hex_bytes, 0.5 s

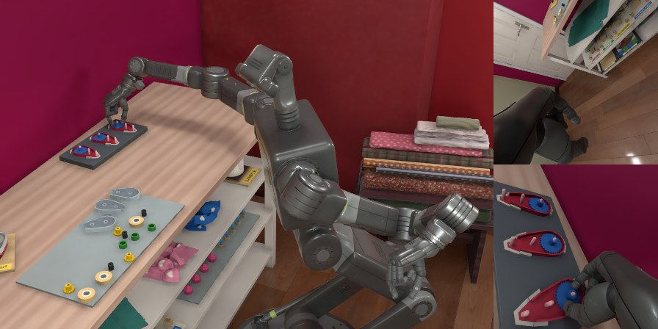R -491 1080 2151, 0 100 0, -96 0 -29, 10, tips 15 30 124, 15 64 126, 7 44 67, -10 42 59, -22 40 54. L 343 1019 1140, -4 91 -41, 100 0 -10, 12, tips 15 -27 124, 16 -65 126, 7 -44 74, -10 -40 66, -21 -39 59. Base. Camera 1941, -1 51 86, 100 1 0

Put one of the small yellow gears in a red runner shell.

81580B6DD800800800DDE7FE7ED7FF80581B80180180E81E8048078198087E7828800800800800800800E04800800800800800800800800800800800800800800800800800800
